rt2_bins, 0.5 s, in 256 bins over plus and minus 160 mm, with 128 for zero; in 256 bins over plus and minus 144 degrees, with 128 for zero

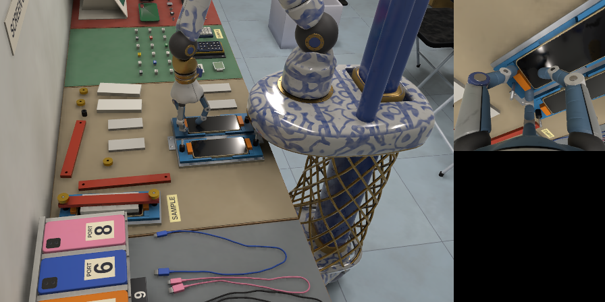R 389 -23 35, -8 1 -100, -50 87 4, 43, tips 0 -32 146, 22 12 144, -27 16 147. Base. Camera 545 1066 892, -19 -73 -66, -98 19 7

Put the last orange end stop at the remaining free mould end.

0 130 127 136 128 128 128 167 128 127 128 130 129 128 127 128 128 128 128 128
